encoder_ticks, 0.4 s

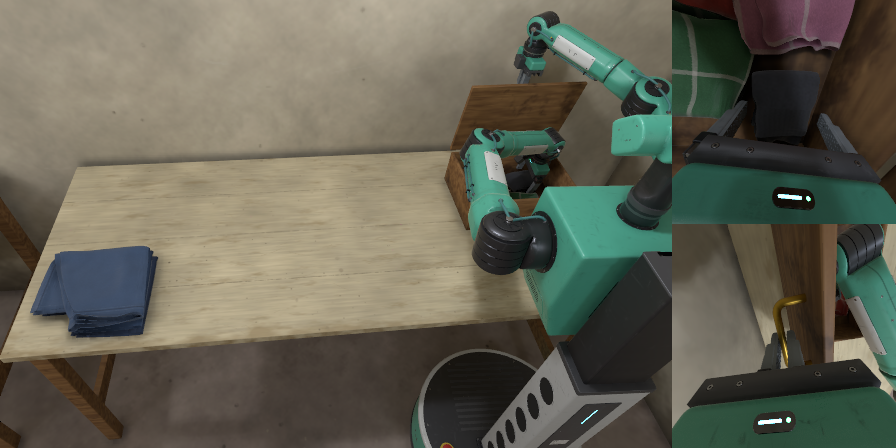R joints 107 0 -100 35 -72 98 -58, 772 -41 369, 0 0 -100, -100 -5 0, 10. L joints 84 -9 -107 55 -98 69 -18, 681 -139 47, 21 1 -98, 98 7 20, 105. Torso joints 628. Base. Camera -552 677 1169, 67 -6 -74, -6 -100 3
3265,2053,913,2449,1225,3166,1383,10,2999,1950,833,2675,933,2831,1844,105,628,0,0,2048

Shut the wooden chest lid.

3266,2054,913,2450,1225,3167,1381,7,3015,1956,841,2693,939,2844,1851,109,628,0,0,2048
